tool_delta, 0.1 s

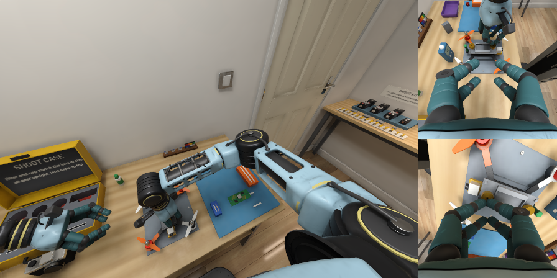R -142 568 200, 6 100 5, -69 0 72, 0, tips 18 -10 130, 19 6 129, -19 7 129, -19 -7 129. L -317 469 143, 72 62 32, 41 0 -91, 26, tips 19 21 131, 19 -21 131, -19 -21 131, -19 21 131. Base. Camera 1460, 0 67 75, 100 0 0

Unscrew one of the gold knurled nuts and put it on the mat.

R503489500505499571500t501500500i500499500m500499500r500501500 L500500500t500500500i500500500m500500500r500501500 B500500500
